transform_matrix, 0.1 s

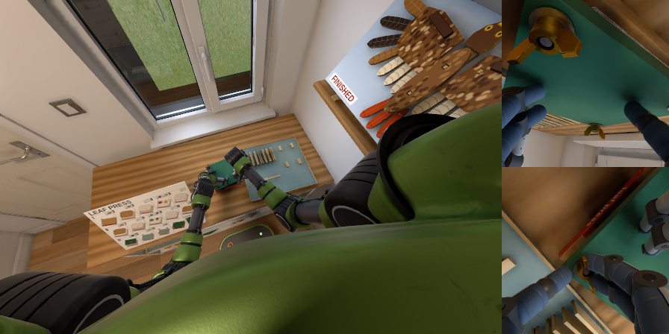R 456 -81 870, 15 24 -96, 49 82 28, 13, tips 0 -22 145, 12 7 147, -12 10 147. L 502 22 869, 33 -54 -77, 80 60 -8, 74, tips 0 46 146, 12 -45 147, -12 -44 146. Base. Head -20 64. Camera 85 -20 1771, 41 -14 -90, -34 -94 0
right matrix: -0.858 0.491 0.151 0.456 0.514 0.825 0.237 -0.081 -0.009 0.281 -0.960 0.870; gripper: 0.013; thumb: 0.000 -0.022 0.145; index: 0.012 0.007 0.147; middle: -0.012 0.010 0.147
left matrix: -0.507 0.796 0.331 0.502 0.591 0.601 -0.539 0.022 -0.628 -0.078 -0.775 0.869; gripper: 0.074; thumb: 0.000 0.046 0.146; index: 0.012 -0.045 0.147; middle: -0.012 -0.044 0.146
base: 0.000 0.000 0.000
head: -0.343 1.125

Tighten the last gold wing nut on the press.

right matrix: -0.765 0.616 0.189 0.457 0.645 0.732 0.222 -0.079 -0.001 0.292 -0.956 0.869; gripper: 0.000; thumb: 0.000 0.007 0.130; index: 0.012 -0.016 0.134; middle: -0.012 -0.015 0.134
left matrix: -0.515 0.794 0.322 0.500 0.597 0.602 -0.531 0.022 -0.615 -0.081 -0.784 0.854; gripper: 0.076; thumb: 0.000 0.050 0.145; index: 0.012 -0.043 0.148; middle: -0.012 -0.045 0.146
head: -0.342 1.125
